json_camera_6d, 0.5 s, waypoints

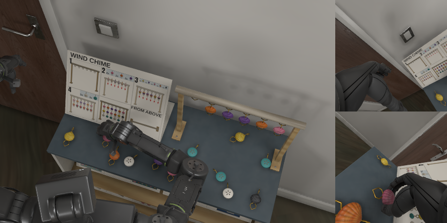R -239 101 1794, 2 35 93, -85 -49 21, 33, tips 13 16 104, 20 62 105, 5 62 105, -8 34 50, -18 33 45. L -470 -109 1414, 0 45 89, -15 88 -44, 81, tips 13 10 103, 18 -89 104, 3 -90 105, -11 -90 102, -24 -88 86. Base. Camera 2455, 0 -44 -90
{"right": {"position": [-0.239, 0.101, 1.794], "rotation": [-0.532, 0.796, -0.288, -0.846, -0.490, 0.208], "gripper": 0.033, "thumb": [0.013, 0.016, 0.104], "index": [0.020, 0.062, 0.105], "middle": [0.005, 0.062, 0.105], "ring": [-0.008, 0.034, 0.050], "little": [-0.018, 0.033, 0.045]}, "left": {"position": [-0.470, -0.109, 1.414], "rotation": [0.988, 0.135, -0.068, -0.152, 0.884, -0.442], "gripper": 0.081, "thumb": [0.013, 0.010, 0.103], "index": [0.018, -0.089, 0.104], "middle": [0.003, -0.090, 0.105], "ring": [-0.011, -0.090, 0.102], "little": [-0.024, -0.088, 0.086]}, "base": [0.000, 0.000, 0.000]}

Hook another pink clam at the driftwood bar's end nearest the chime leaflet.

{"right": {"position": [-0.140, 0.072, 1.742], "rotation": [-0.488, 0.869, 0.083, -0.864, -0.495, 0.090], "gripper": 0.019, "thumb": [0.014, 0.032, 0.101], "index": [0.019, 0.054, 0.103], "middle": [0.005, 0.054, 0.103], "ring": [-0.008, 0.035, 0.047], "little": [-0.018, 0.035, 0.043]}, "left": {"position": [-0.470, -0.109, 1.413], "rotation": [0.988, 0.136, -0.066, -0.151, 0.884, -0.442], "gripper": 0.081, "thumb": [0.013, 0.010, 0.103], "index": [0.018, -0.089, 0.104], "middle": [0.003, -0.090, 0.105], "ring": [-0.011, -0.090, 0.102], "little": [-0.024, -0.088, 0.086]}, "base": [0.000, 0.000, 0.000]}
